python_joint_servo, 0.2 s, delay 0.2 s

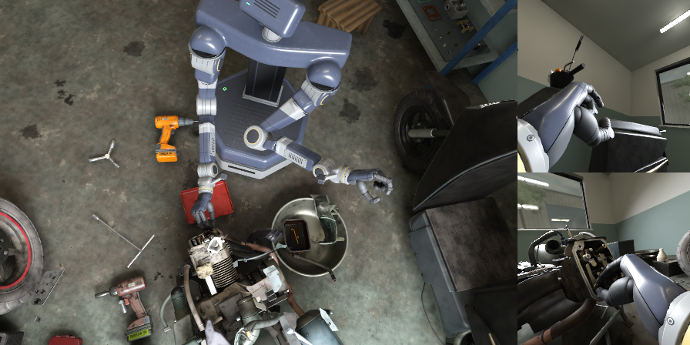R joints 7 6 -25 73 32 13 16, 599 -49 287, 70 58 -43, 71 -44 56, 5, tips 15 38 124, 24 57 125, 7 59 124, -10 40 61, -21 39 55. L joints -40 52 83 113 -35 15 14, 453 484 677, 66 75 4, 41 -32 -86, 12, tips 18 -28 106, 17 -66 108, 6 -43 74, -10 -40 66, -22 -39 60. Torso joints 23. Base. Camera 881 62 1641, -38 1 -92, -24 97 11
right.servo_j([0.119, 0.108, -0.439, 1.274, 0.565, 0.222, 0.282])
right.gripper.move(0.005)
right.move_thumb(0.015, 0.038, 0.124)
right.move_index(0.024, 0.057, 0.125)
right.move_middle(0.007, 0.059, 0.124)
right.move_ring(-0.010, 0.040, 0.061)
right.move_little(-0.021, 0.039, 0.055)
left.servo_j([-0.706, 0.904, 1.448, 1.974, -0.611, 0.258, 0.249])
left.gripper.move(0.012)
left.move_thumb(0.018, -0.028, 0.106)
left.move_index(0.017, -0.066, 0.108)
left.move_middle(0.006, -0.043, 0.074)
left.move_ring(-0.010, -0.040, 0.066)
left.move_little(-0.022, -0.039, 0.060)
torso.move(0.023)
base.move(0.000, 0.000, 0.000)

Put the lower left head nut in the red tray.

right.servo_j([0.234, 0.122, -0.552, 1.248, 0.330, 0.256, 0.466])
right.gripper.move(0.000)
right.move_thumb(0.016, 0.050, 0.120)
right.move_index(0.022, 0.050, 0.123)
right.move_middle(0.005, 0.055, 0.123)
right.move_ring(-0.010, 0.041, 0.057)
right.move_little(-0.021, 0.041, 0.052)
left.gripper.move(0.013)
left.move_thumb(0.018, -0.027, 0.106)
left.move_index(0.017, -0.067, 0.108)
left.move_middle(0.006, -0.044, 0.073)
